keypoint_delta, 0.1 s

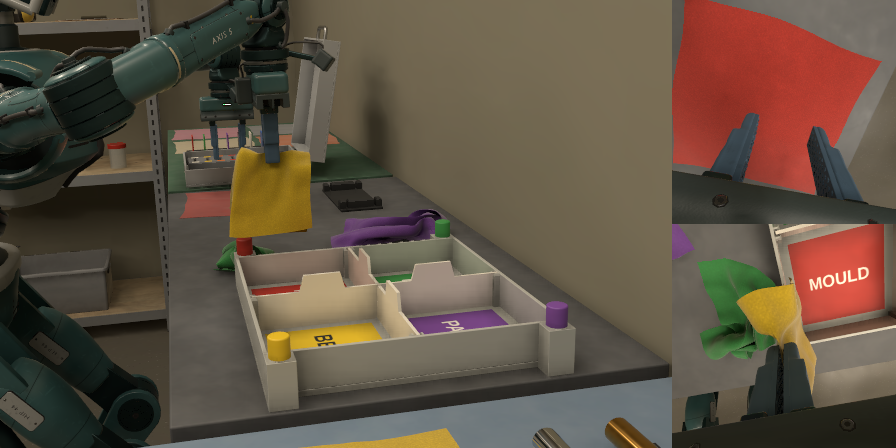R -101 195 1167, 1 100 2, 21 1 -98, 3. L -240 281 1714, -1 100 0, -98 -1 -20, 44. Base. Camera 401, -1 25 97, 100 4 0

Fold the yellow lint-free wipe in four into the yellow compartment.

R511500467501500494500500503 L500500500 B500500500
